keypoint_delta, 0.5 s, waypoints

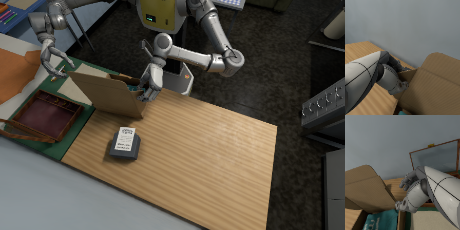R -481 575 499, 72 59 -37, -46 0 -89, 41, tips 14 22 134, 25 79 135, 6 79 135, -11 80 132. L -139 583 371, -69 64 -33, -43 0 90, 16, tips 16 -35 134, 25 -67 135, 6 -68 135, -12 -66 131. Base. Camera 812, 1 90 43, 100 -1 0

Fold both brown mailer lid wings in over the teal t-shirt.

R476511446505496528527495529t500500500i500500500m500499500r500500500 L499500499503500493497500507t500498501i500504500m500504500r500504500 B500500500
